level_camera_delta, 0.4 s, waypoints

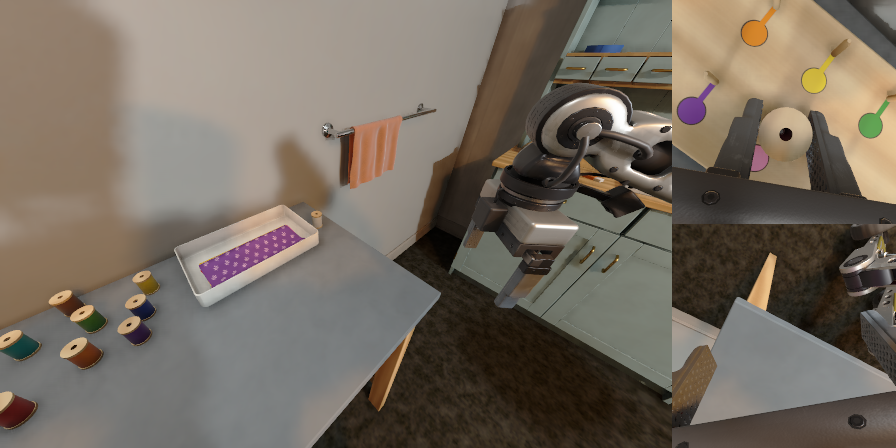R 233 260 238, 0 100 0, -9 0 -100, 108. L -694 365 -3, -48 87 16, 31 0 95, 32. Base. Camera 422, 0 60 80, 100 0 0

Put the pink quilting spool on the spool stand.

R500500500 L500508500500500500496
